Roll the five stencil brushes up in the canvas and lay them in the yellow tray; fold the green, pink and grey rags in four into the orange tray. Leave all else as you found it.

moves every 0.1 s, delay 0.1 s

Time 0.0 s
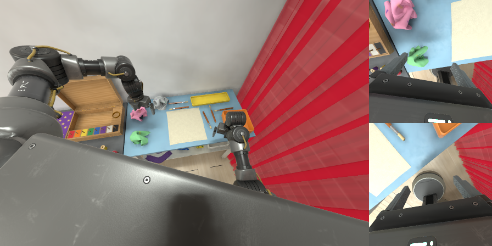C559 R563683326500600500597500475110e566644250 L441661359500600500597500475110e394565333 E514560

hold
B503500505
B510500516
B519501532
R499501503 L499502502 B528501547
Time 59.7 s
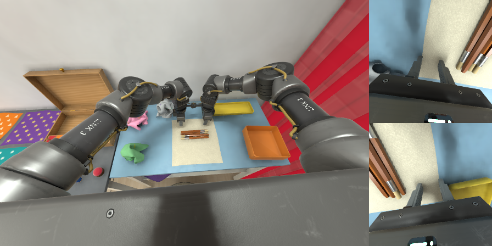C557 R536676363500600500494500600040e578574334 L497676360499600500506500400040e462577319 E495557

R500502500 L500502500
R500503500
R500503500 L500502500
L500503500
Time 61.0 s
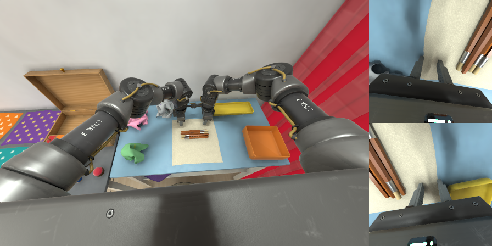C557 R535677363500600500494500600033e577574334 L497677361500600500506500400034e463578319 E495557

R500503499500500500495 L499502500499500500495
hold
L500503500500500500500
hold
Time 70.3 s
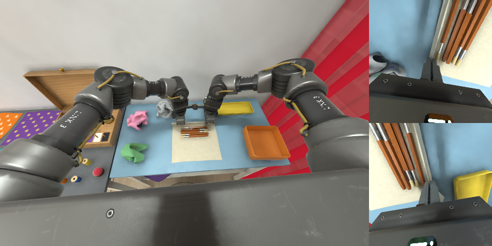C557 R536669355496600508494492599002e588570333 L497668353502600508507507401002e448571323 E495557

R501492490503500501500 L500492491503500499500
R501493491503500501500 L501493492503500499500
R501494493503500501500 L501494493503500499500
R500497495 L500496495
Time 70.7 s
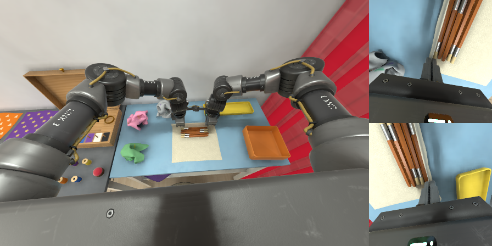C557 R537665351494599512494487599002e593568332 L498665349504599513506512401002e444569324 E495557

R500498498
hold
hold
L500500499
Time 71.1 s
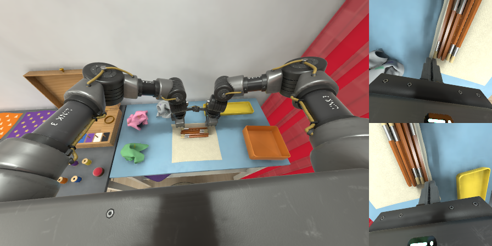C557 R537665350494599513494486599002e594568331 L498664348504599513507513401002e442568324 E495557

L500500499
R500500499
hold
hold
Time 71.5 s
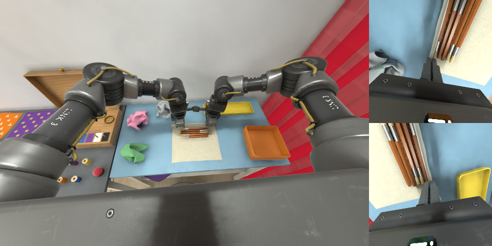C557 R537665350494599513494486599002e594568332 L498664348504599513507513401002e442568324 E495557

hold
hold
hold
R500500500501500500500 L500500499501500500500
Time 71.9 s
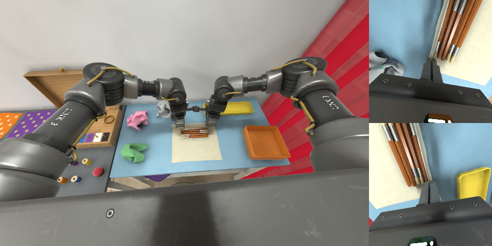C557 R537665350494599513494487599002e594568332 L498664348504599513507513401002e442568324 E495557

R500499499 L500499499
R500498497501500501500 L500498497501500500500
R501497495502500501500 L500497494502500500500
R501496492503500501500 L500496492503500499500
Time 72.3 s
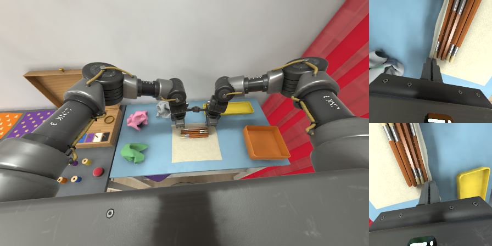C557 R537664349493599515494485599002e595568331 L498664347504599515507515401002e442568324 E495557

R500495491504500501500 L501495492504500499500
R500495491504499501500 L500495491504500499500
R501495491503499501500 L500496491503500499500
R501495491503500501500 L501496491503501499500
